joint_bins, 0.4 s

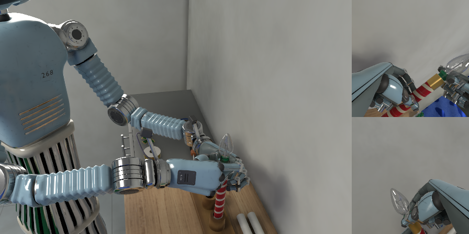R joints 52 22 -36 70 -102 22 -139, 666 134 290, -14 93 -34, 98 17 8, 0, tips 18 71 128, 17 107 127, 6 65 79, -10 62 63, -21 62 54. L joints 25 13 9 70 92 -37 8, 664 150 194, 18 -98 -1, -98 -18 0, 21, tips 16 -70 128, 26 -108 128, 7 -108 128, -10 -65 57, -22 -62 51. Torso joints 596. Camera 883 -390 791, -47 68 -56, 82 57 0

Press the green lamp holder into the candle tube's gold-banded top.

128 127 128 126 132 127 123 0 128 131 126 128 125 127 128 127 127 128 129 126 128 128 127 128 128 128 128 128 128 128 15 128 128 128 128 128 128 128 128 128 128 128 128 128 128 128 128
